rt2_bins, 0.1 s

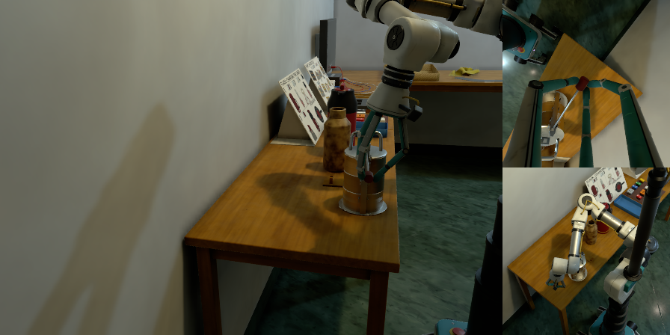R 372 167 182, 24 0 -97, 97 11 24, 14, tips 0 -23 200, 6 5 199, -8 5 199. Camera 333 1051 523, 30 -89 -35, -95 -31 -4

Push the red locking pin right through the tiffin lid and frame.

0 128 126 128 128 128 128 255 128 128 128 128 128 128 128 128 128
